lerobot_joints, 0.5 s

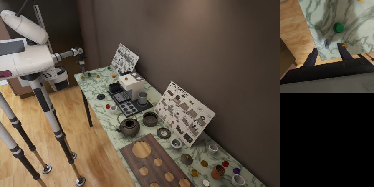R joints -103 90 91 84 89 89 20, 524 507 64, 0 0 -100, -2 -100 0, 66. Torso joints 669. Base. Camera 193 -1096 964, 45 64 -62, 84 -54 4
{"j1.pos": -103.0, "j2.pos": 90.4, "j3.pos": 90.8, "j4.pos": 84.2, "j5.pos": 89.3, "j6.pos": 89.2, "j7.pos": 19.6, "grip.pos": 60, "t1.pos": 669.1, "forward.pos": 0.0, "left.pos": 0.0, "turn_left.pos": 0.0}

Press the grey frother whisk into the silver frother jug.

{"j1.pos": -102.8, "j2.pos": 88.5, "j3.pos": 92.7, "j4.pos": 84.1, "j5.pos": 91.1, "j6.pos": 87.0, "j7.pos": 19.2, "grip.pos": 25, "t1.pos": 669.2, "forward.pos": 0.0, "left.pos": 0.0, "turn_left.pos": 0.0}
